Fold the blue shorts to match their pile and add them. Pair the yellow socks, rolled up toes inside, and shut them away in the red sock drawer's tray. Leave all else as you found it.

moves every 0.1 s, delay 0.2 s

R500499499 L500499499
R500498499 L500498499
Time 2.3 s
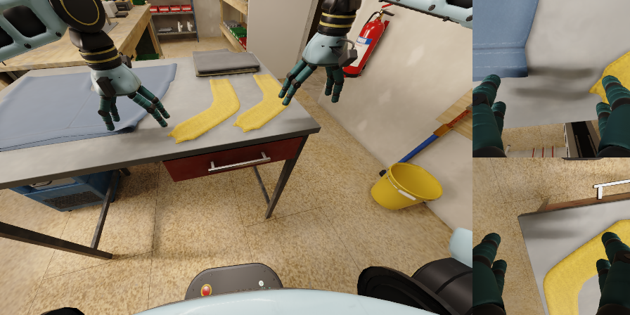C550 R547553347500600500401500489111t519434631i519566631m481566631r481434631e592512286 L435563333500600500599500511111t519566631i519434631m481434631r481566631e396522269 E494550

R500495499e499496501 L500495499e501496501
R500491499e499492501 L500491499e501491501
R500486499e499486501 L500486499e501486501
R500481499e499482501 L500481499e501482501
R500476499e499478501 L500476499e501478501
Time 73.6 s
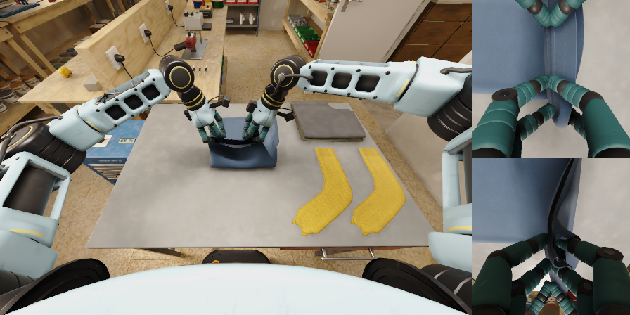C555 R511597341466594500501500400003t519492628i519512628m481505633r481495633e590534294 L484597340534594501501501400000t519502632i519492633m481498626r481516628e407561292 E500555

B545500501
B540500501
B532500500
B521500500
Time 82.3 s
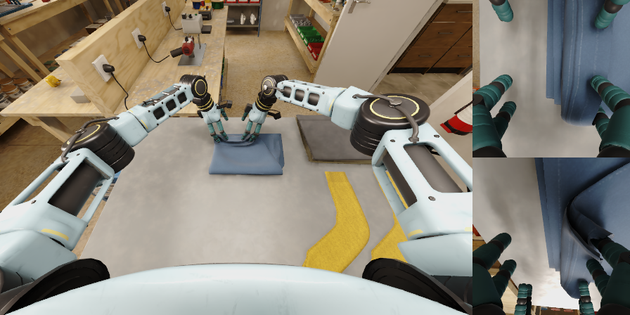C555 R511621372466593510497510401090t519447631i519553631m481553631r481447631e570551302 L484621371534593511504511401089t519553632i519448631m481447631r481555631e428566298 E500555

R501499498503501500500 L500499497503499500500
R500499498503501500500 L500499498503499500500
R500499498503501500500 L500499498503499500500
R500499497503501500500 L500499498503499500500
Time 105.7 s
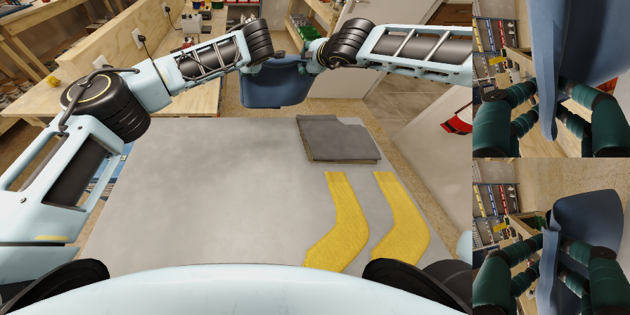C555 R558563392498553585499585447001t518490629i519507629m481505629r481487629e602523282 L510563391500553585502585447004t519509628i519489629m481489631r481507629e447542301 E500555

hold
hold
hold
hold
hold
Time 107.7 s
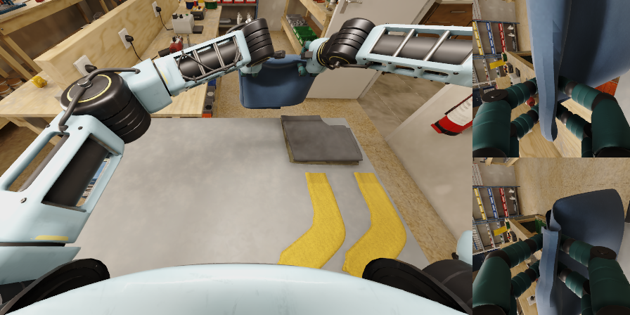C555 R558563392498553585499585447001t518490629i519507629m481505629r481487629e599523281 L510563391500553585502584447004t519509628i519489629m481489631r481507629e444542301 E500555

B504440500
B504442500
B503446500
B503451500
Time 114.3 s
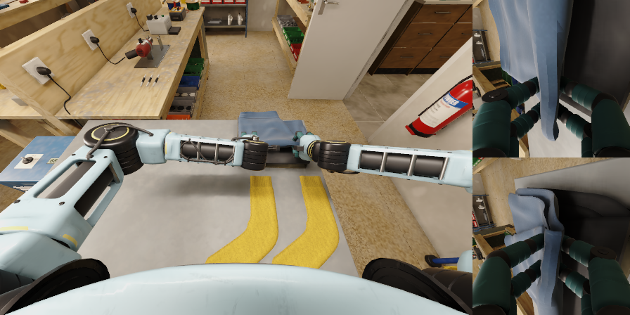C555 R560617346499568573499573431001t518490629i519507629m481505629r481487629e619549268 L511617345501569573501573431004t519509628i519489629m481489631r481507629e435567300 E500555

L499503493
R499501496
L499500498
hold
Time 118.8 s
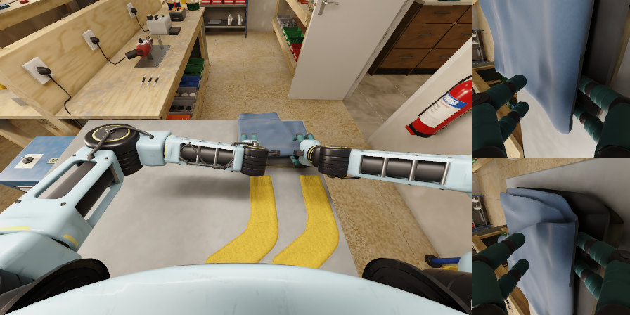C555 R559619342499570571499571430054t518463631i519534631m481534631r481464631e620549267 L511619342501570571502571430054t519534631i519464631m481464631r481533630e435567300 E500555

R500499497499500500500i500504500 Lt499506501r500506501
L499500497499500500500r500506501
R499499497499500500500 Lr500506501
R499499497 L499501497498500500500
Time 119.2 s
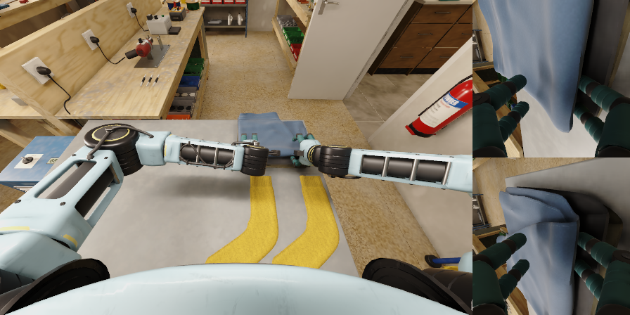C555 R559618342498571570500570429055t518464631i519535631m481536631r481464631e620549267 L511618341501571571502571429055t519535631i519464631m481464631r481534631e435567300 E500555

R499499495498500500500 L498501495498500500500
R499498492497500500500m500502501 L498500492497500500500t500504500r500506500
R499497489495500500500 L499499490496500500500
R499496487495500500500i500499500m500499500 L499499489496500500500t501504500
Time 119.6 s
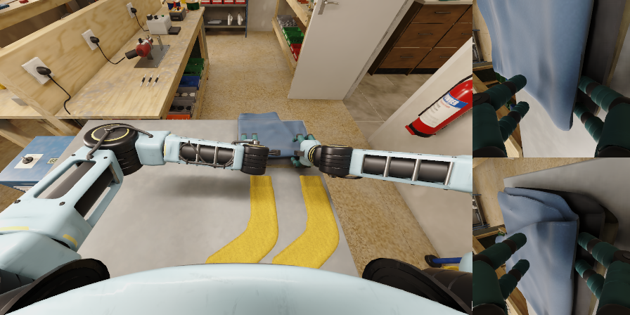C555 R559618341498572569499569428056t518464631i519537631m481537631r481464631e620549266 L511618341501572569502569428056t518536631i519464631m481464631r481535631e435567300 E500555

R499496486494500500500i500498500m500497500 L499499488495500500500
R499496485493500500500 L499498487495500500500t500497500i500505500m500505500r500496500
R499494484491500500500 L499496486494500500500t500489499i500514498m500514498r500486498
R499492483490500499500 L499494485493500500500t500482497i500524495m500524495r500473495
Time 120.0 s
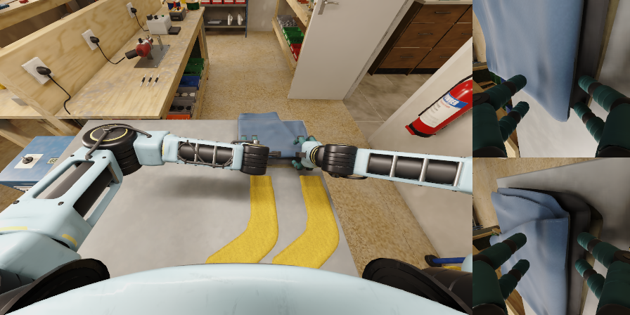C555 R559617337498576565499565424056t518464631i519537631m481538631r481464631e621548264 L511618337501575566502566425059t519539631i519464631m481464631r481538631e434567300 E500555

R499489482489500499500 L499493485491500500500t500501500i500496500m500496500r500502500
R499486482488500500500 L499491485490500500500
R499482483487500500500 L497489486490500500500m500485502
R499479484486500500500 L496486486489500500500
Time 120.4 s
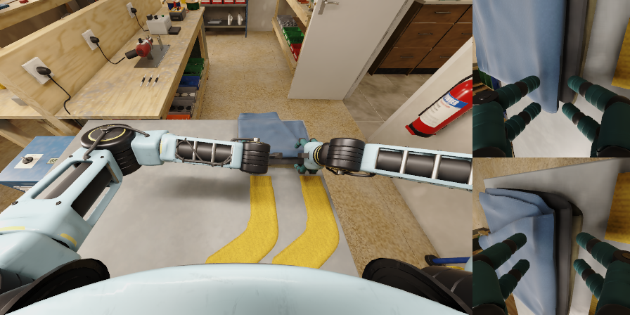C555 R559615331499583556500556417055t518464631i519536631m481536631r481464631e622547262 L511616332501581559502559419031t519527630i519479629m481479629r481522629e434567300 E500555

R499478489486502500500 L495484487488500500500e497491502
R499478493487505501500 L494482487487500500500
R500478498488509502500 L492481488487501500500
R502478500490512503500 L491480489488501500500
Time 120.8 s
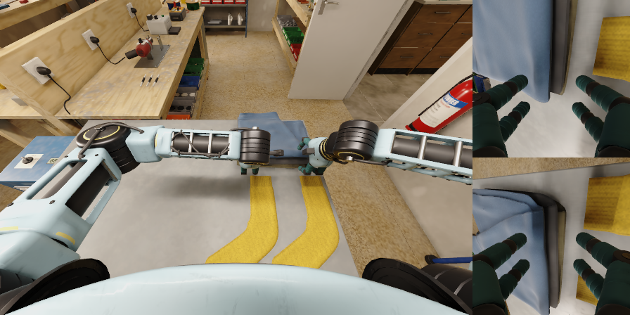C555 R560609325499591542499542409055t518464631i519536631m481536631r481464631e623544261 L510612327502588548502548412054t519536631i519465631m481465631r481535631e433566300 E500555

R503479501491514503500 L487480490489501499500
R505479502492514503500 L483480491490500498500
R506480504492513502500e495488507 L479480491490500498500
R507481506492513502500 L476480492490500498500
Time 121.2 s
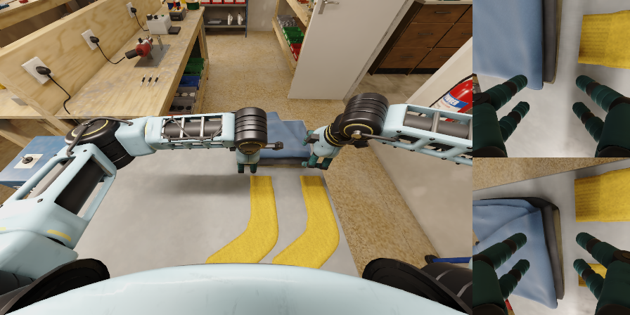C555 R560601325500595530486530406055t518464631i519536631m481536631r481464631e621541263 L507605323503594535501535406054t519536631i519465631m481465631r481535631e430563300 E500555

R507482507493512502500 L474481494491500498500
R508484507494512502500 L474482495492500498500
R508486508495510502500 L474483495492500499500
R508487509495509502500 L475485495493500499500
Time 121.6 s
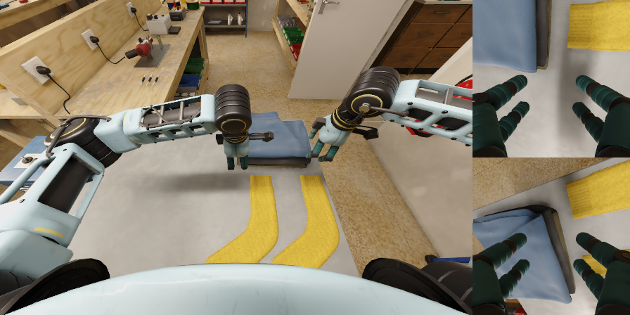C555 R563595327501598521470520407055t518464631i519536631m481536631r481464631e620538265 L500598320506597524502524403054t519536631i519465631m481465631r481535631e423561299 E500555

R507489509495508501500 L477486497494500499500e480489494
R505490508496507501500 L479488498495500499500e480484494
R505492507497506501500 L482489498495500500500e483484495
R504492507497505501500 L484491497496500500500
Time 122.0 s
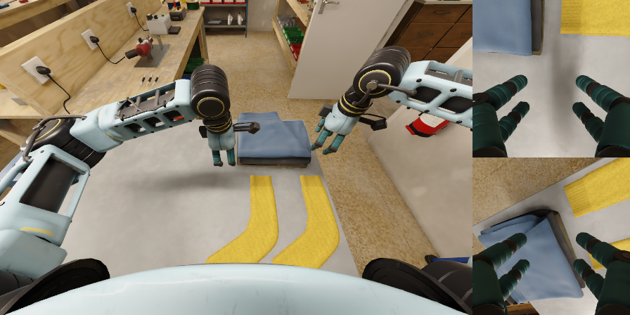C555 R566590330501599513458512410055t518464631i519536631m481536631r481464631e618535268 L491592319508599515502515401054t519536631i519465631m481465631r481535631e413558296 E500555

R504493507498505501500 L486492498497500500500
R504494506498504500500 L487493498497500499500
L491495499
R500498501
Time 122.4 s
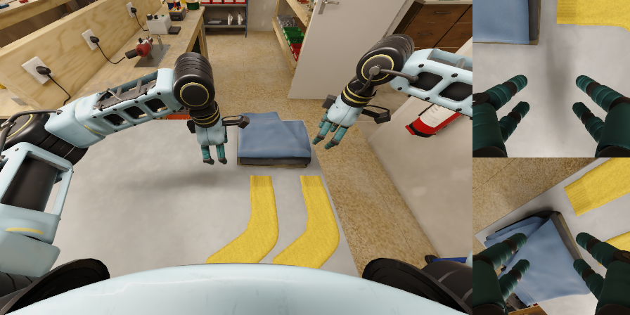C555 R568588333500600510453509412055t518464631i519536631m481536631r481464631e617535269 L486590318508599511502511401054t519536631i519465631m481465631r481535631e410556294 E500555

hold
hold
hold
hold
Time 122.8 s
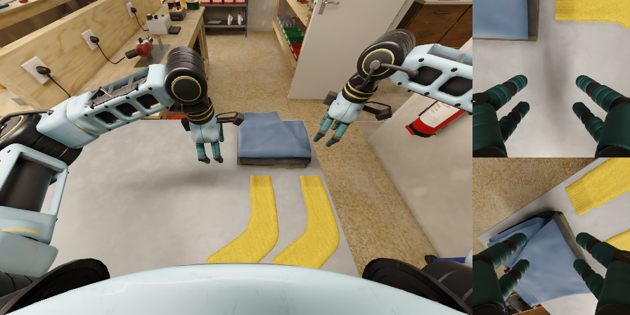C555 R569587334500600509451508413055t518464631i519536631m481536631r481464631e617534270 L484588318509599509502509400054t519536631i519465631m481465631r481535631e408556293 E500555

hold
L499500500
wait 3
B499500500
B493498500
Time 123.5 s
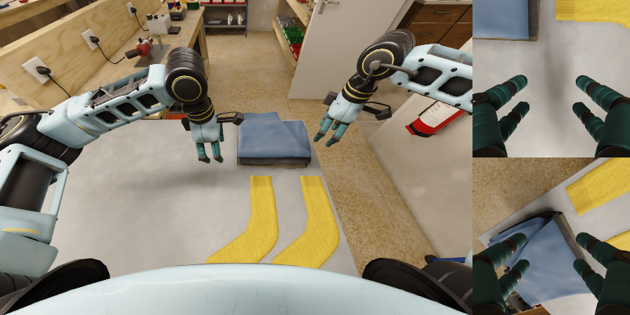C555 R569587334500600509451508413055t518464631i519536631m481536631r481464631e617534270 L484589318509599509502509400054t519536631i519465631m481465631r481535631e408556293 E500555

B481494500
B468489500
B457486499
B448483499
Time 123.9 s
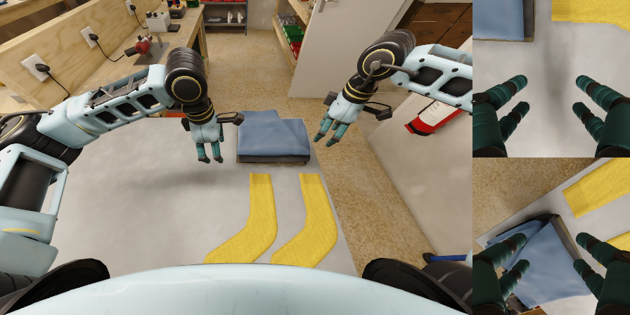C556 R569587333501600508451507413055t518464631i519536631m481536631r481464631e617534269 L484589317509599508502508400054t519536631i519465631m481465631r481535631e409555293 E500555

B442482499
B440481500
L499500501 B443482500
B448483499
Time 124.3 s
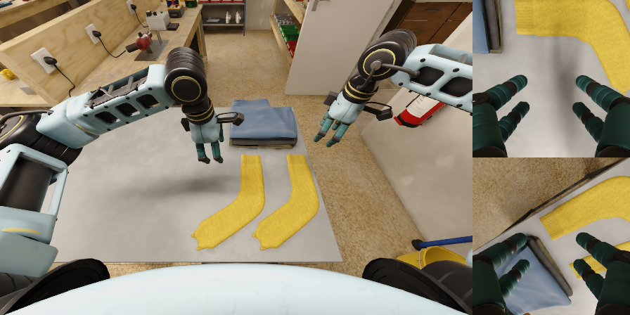C555 R569587334500600509451508413055t518464631i519536631m481536631r481464631e616534273 L484588318509599509502509400054t519536631i519465631m481465631r481535631e407556297 E500555

B456486499
B467489500
B480494500
hold
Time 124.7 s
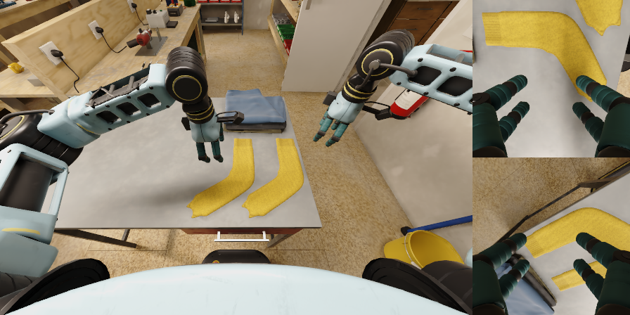C555 R568587335500600509451508413055t518464631i519536631m481536631r481464631e615534273 L484588319509599509502509400054t519536631i519465631m481465631r481535631e407556297 E500555

hold
hold
hold
hold
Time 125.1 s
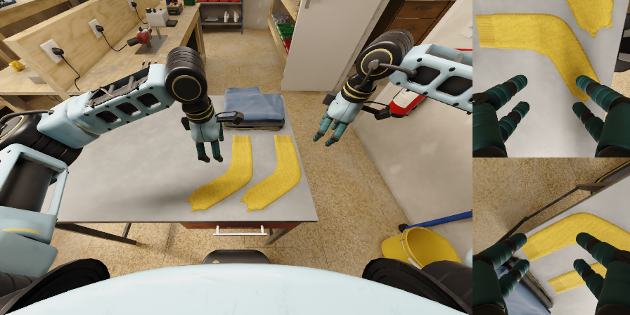C555 R568587334500600509451508413055t518464631i519536631m481536631r481464631e617534270 L484589319509599509502509400054t519536631i519465631m481465631r481535631e409556293 E500555

hold
hold
hold
hold
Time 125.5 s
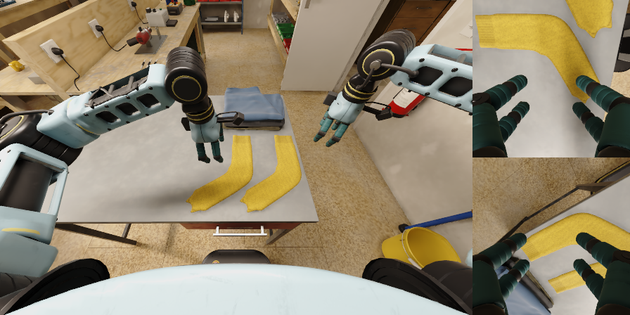C555 R569587334500600509451508413055t518464631i519536631m481536631r481464631e617534270 L484588319509599509502509400054t519536631i519465631m481465631r481535631e408556294 E500555

hold
hold
R498501501500502500500t500501500i500499500m500499500r500501500 L504502496500499500500t500499500i500501500m500501500r500499500
R496503504500504500500t500508499i500488499m500488498r500512498 L509505495500497500500t500492498i500513498m500513498r500487498
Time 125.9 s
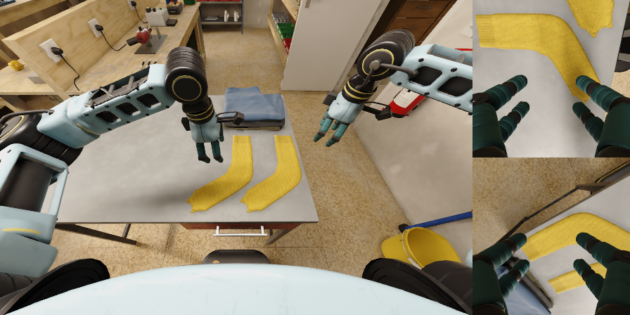C555 R569587334500600509451508413055t518464631i519536631m481536631r481464631e617534269 L484588318509599509502509400054t519536631i519465631m481465631r481535631e408556293 E500555

R494505507499506500500t500504500i500495500m500495500r500504500 L513507493499496500500t500496500i500504500m500504500r500496500
R493506508500507500500t500510499i500486498m500486498r500514498 L515508492499495501500t500489498i500516497m500516497r500484497
R493506509500509500500t500499500i500501500m500502500r500498500 L516509491499495501500t500501501i500497501m500498501r500503501
R492507509500510501500t500498500 L518510490499494501500t500502501m500496501r500504501
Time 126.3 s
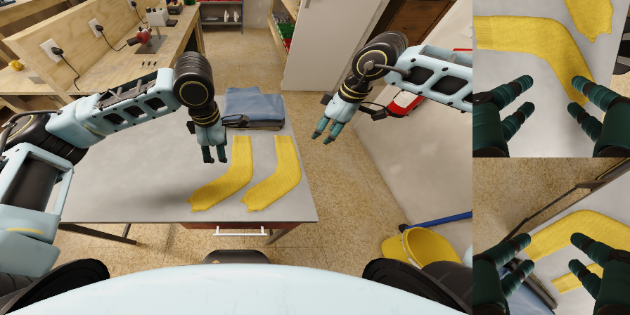C555 R567589336501600508446507416041t518471631i519528630m481528631r481472631e615534272 L488591317508599508506508401039t519529630i519473630m481473630r481527630e412556295 E500555

R491509510499511501500 L521512489499493500500
R490511512499512501500i500503501r500497501 L523513488498492500500
R490513514499514500500 L525515487498491501500
R489515515499515500500 L527517486498490501500
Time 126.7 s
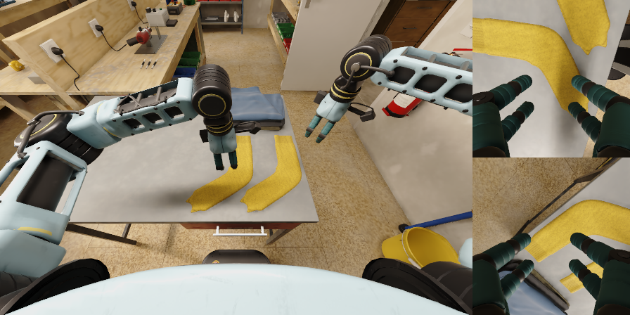C555 R564592340501600507435505424045t518469631i519530631m481531631r481469631e612534277 L495595313506600507514506401045t519531631i519470631m481470631r481530631e418558298 E500555

R488516516499517501500 L528519485498489501500
R488518516499519501500 L529521485498488501500
R488520516499520501500 L528522485498487501500
R488522516499522501500 L528523485497487501500
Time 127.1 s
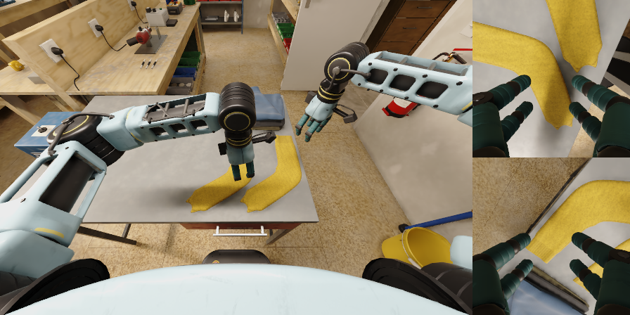C555 R561597345501600504423504436046t518469631i519531631m481531631r481469631e608535281 L504601309504600505525504403045t519531631i519469631m481469631r481531631e426560299 E500555

R488524515499523501500 L525523486497486501500
R489525514499523501500 L522524488497486501500
R490526513499523501500 L519525490498486501500
R490526511499523501500 L516525491499488501500e516511497
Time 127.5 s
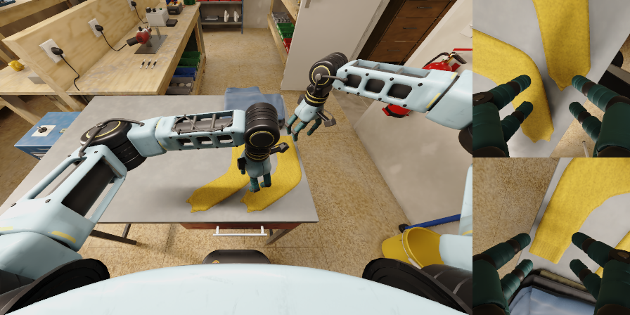C555 R557606352501600501407501462046t518469631i519531631m481531631r481469631e600538289 L515610304501600501543501410045t519531631i519469631m481469631r481531631e439566300 E500555

R491527509500520501500 L513524492499490500500e513509497
R492528507500517500500 L510523492500493500500
R494528506501514500500 L508522494500494499500
R495526504501512500500 L505520496501495499500
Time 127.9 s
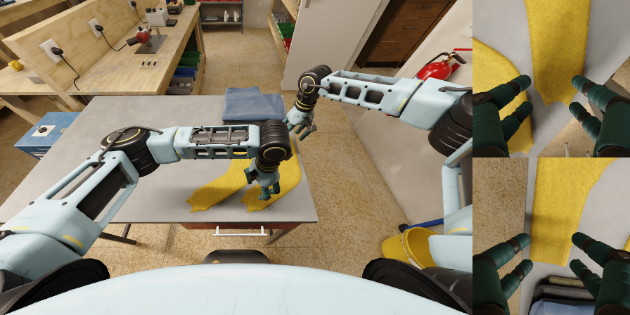C555 R554615355500600500401500484046t518469631i519531631m481531631r481469631e595541292 L519618302499600500553500415045t519531631i519469631m481469631r481531631e443569299 E500555

R496522503501508500500 L502516497500496499500
R498518500501505500500 L500513498
R499514500 L499511498
R499511499 L499509499
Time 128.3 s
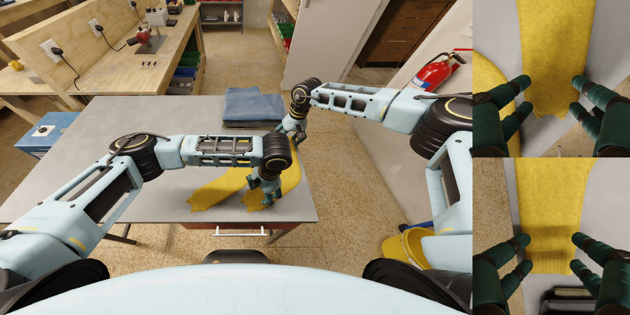C555 R552624357500600500400500498046t518469631i519531631m481531631r481469631e592546295 L522625301500600500558500419045t519531631i519469631m481469631r481531631e445572298 E500555

R499508499500500500500 L499508499
R499507498 L499506499
R499505498 L499505499
R500504499 L499504499
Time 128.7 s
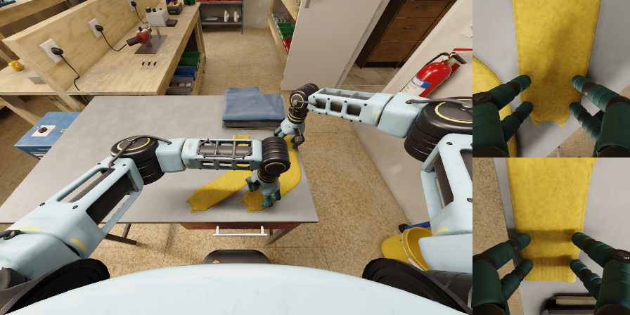C555 R552628357500600500400500499046t518469631i519531631m481531631r481469631e591548296 L522629301500600500558500419045t519531631i519469631m481469631r481531631e445574297 E500555

R500503499 L499503499
Re497499502 L499502499
R499501499
hold
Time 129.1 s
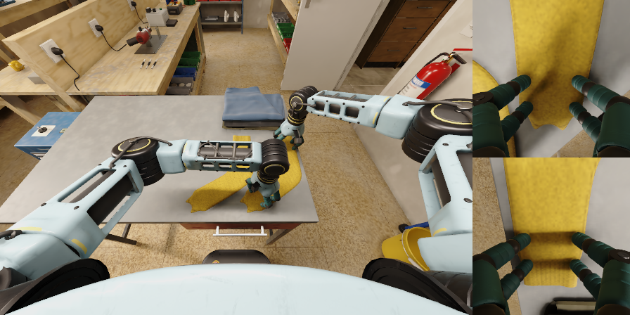C555 R553630357500600500400500499046t518469631i519531631m481531631r481469631e591549296 L521630301500600500558500419045t519531631i519469631m481469631r481531631e445574297 E500555

L499500499
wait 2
L499501499
R499500499
L499501499
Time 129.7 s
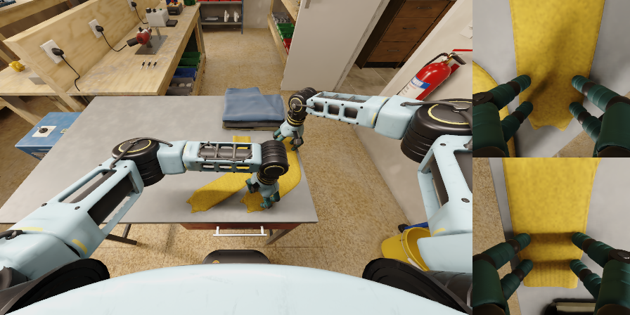C555 R553631357500600500400500499046t518469631i519531631m481531631r481469631e590549296 L522631301500600500558500419045t519531631i519469631m481469631r481531631e445575297 E500555

hold
hold
Rt500505501i500495500m500496501r500505500 Lt500495500i500505500m500505500r500495500
hold
Rt500505500i500495500m500495500r500505500 Lt500495500i500505500m500505500r500495500
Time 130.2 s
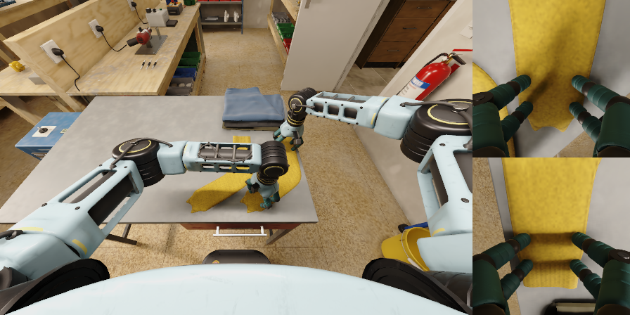C555 R552631357500600500400500499046t518469631i519531631m481531631r481469631e590549296 L522631301500600500558500419045t519531631i519469631m481469631r481531631e445575297 E500555

Rt500506500i500494500m500495500r500506500 Lt500494500i500505500m500505500r500495500
Rt500506500i500494500m500495500r500506500 Lt500494500i500505500m500505500r500495500
Rt500506500i500494500m500495500r500506500 Lt500494500i500505500m500506500r500495500
Rt500506500i500494500m500495500r500506500 Lt500494500i500505500m500506500r500495500
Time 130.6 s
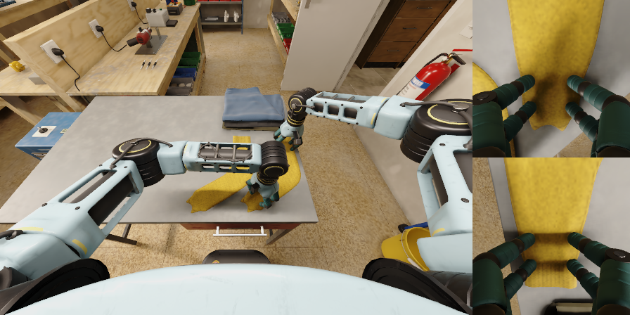C555 R552631357500600500400500499032t518476631i519525631m481526631r481475631e590549296 L522631301500600500558500419032t519524631i519475631m481475631r481525631e445575297 E500555

Rt500506500i500494500m500495500r500506500 Lt500494500i500505500m500506500r500495500
Rt500506500i500494500m500495500r500506500 Lt500494500i500505500m500506500r500495500
Rt500506500i500494500m500495500r500506500 Lt500494500i500505500m500506500r500495500
Rt500506500i500494500m500495500r500506500 Lt500494500i500505500m500506500r500495500
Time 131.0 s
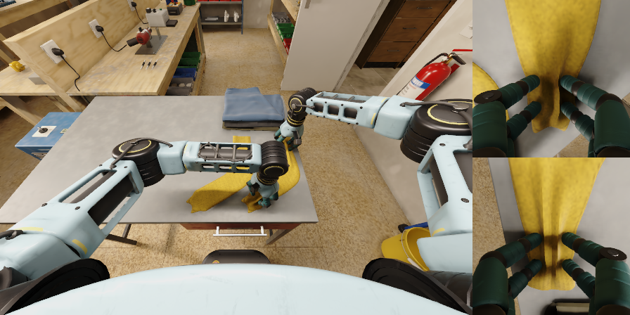C555 R552631357500600500400500499020t518483632i519519631m481521631r481481631e590549296 L522631301500600500558500419021t519517631i519480631m481481631r481520631e445575297 E500555

Rt500506500i500494500m500495500r500506500 Lt500494500i500505500m500506500r500495500
Rt500506500i500494500m500495500r500506500 Lt500494500i500505500m500506500r500495500
Rt500506500i500494500m500495500r500506500 Lt500494500i500505500m500506500r500495500
Rt500507499i500493499m500495500r500506500 Lt500494500i500505500m500506500r500495500
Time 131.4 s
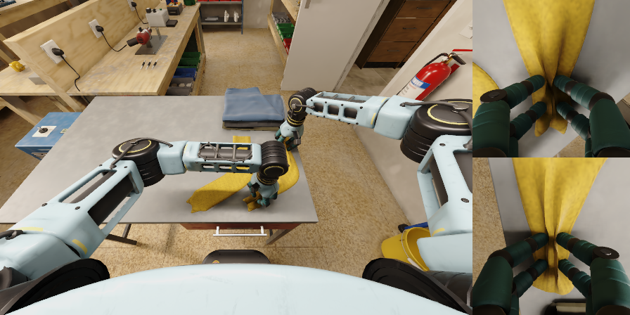C555 R552631357500600500400500499006t518490632i519512632m481515631r481488631e590549296 L522631301500600500558500419008t519510631i519485631m481488631r481514631e445575297 E500555

Ri500495499m500494500r500506500 Lt500494500i500506500m500506500r500495500
Rt500503498i500497498m500494499r500507499 Lt500495499i500507499m500506499r500495500
Rm500492499r500508499 Lt500497499i500503499m500508499r500494500
Rt500504498i500495498m500496498r500505498 Lr500492499
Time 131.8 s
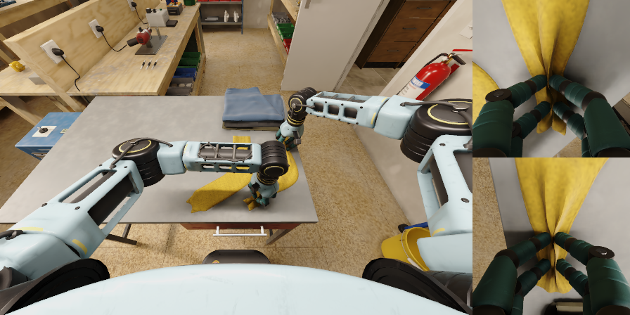C555 R553631357500600500400500499002t518493633i519511633m481512632r481492632e590549296 L522631301500600500558500419001t519505632i519488632m481492632r481510632e445575297 E500555

Rt500515493i500479490m500480490r500520489 Lt500491496i500512495m500511495r500489495
Rt500524486i500465478m500466477r500534475 Lt500480489i500529485m500527483r500473484
Rt500531479i500457467m500457466r500542464 Lt500472481i500541472m500540469r500461471
Rm500458467 Lt500469477i500544466m500543463r500458465
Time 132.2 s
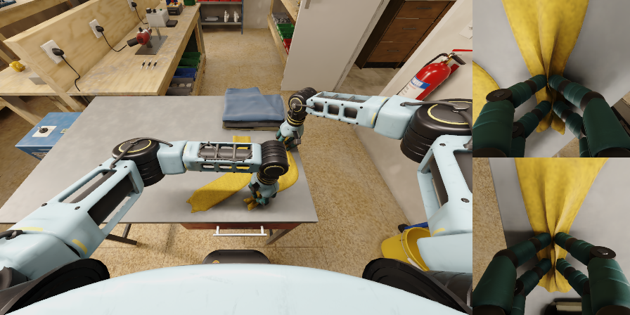C555 R553631357500600500400500499001t518494632i519510632m481511632r481494633e590549296 L522631301500600500558500419000t519504633i519488632m481493633r481509633e445575297 E500555

Rr500541465 Lr500458466
Lt500470479
hold
hold
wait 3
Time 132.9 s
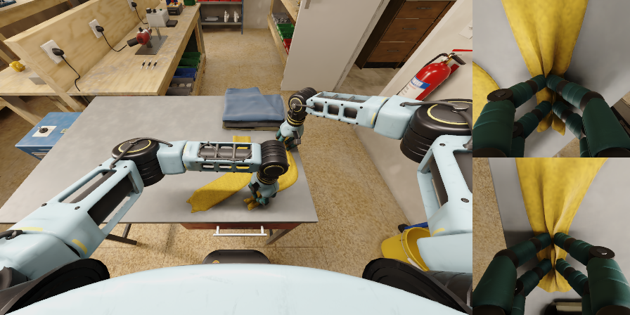C555 R553631357500600500400500499000t518494632i519509632m481511632r481494632e590549296 L522631301500600500558500419000t519501630i519488633m481493633r481509632e445575297 E500555

Lt500474481
Lt500474481
hold
hold
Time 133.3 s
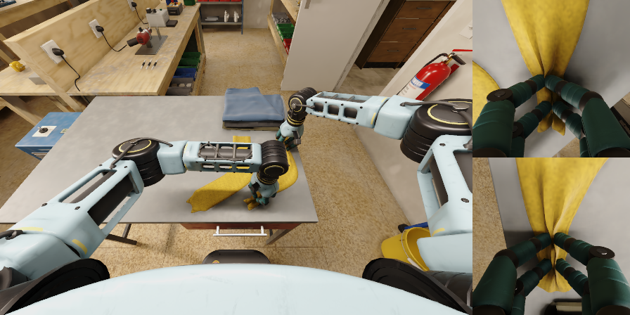C555 R553631357500600500400500499000t518494632i519509632m481511632r481494632e590549296 L522631301500600500559500419000t519499630i519488633m481493633r481509632e445575297 E500555

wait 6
R500499499 L499500499
L499499499
R499498499 L499498499
R499497499 L500497499
R499496499 L500497499m500542464
R499494499 L499495499
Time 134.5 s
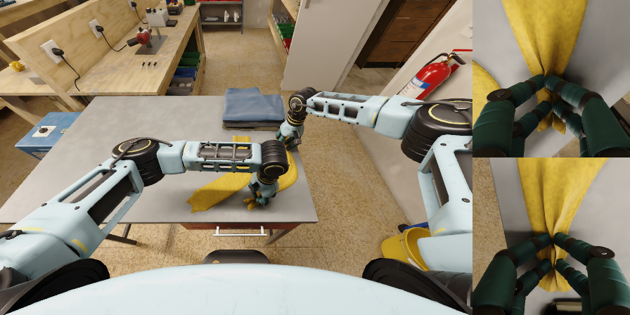C555 R552631357500600500400500499000t518494632i519509632m481511632r481494632e590549296 L521631301500600500558500419000t519499630i519488633m481493633r481509632e445575297 E500555

R499493499 L499493499
R499491499 L499491499
R500490498 L499490499
R500492498
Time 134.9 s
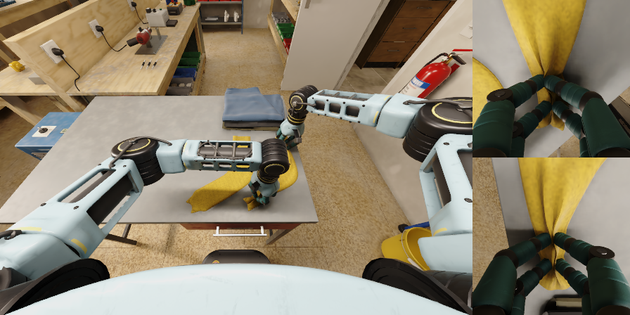C555 R552629357500600500400500499000t518494632i519509632m481511632r481494632e591548296 L522629301500600500558500419000t519499630i519488633m481493633r481509632e445574297 E500555

hold
L499499499
hold
hold
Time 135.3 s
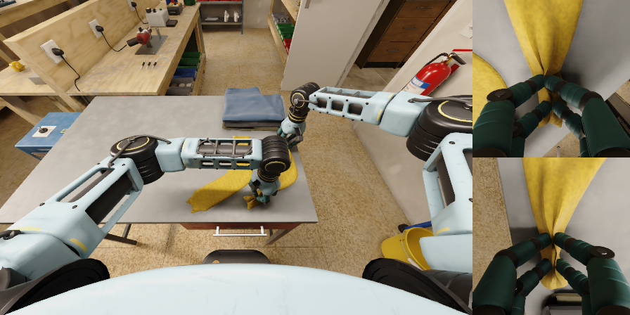C555 R553627357500600500400500499000t518494632i519509632m481511632r481494632e591547295 L521627301500600500558500419000t519499630i519488633m481493633r481509632e445574298 E500555

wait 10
R498496499 L499496499
R498492499 L498493499
R497489499 L497490499
R496488499 L496488499
